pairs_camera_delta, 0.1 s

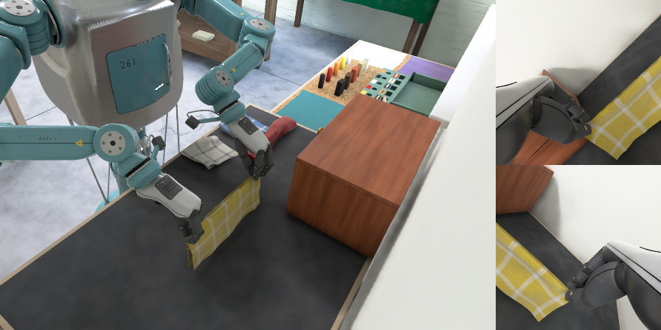R -109 134 676, 12 81 57, 84 23 -50, 0, tips 14 35 125, 21 48 125, 5 49 125. L 19 20 815, 11 82 56, -78 -28 56, 0, tips 15 -37 125, 22 -50 125, 4 -49 125. Base. Camera 687, 6 -74 -67

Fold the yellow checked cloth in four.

R: position x=-13 y=+5 z=+15 rotation rx=-1.4 ry=+1.3 rz=-1.6 thumb thumb_x=+3 thumb_y=+17 thumb_z=-6 index index_x=-1 index_y=-9 index_z=-4 middle middle_x=+0 middle_y=-4 middle_z=-2 | L: position x=-12 y=+5 z=+14 rotation rx=-1.6 ry=+1.0 rz=-1.3 thumb thumb_x=+2 thumb_y=-15 thumb_z=-5 index index_x=-2 index_y=+10 index_z=-4 middle middle_x=+0 middle_y=+4 middle_z=-2 | base forward=+0 left=+0 turn_left=+0.0
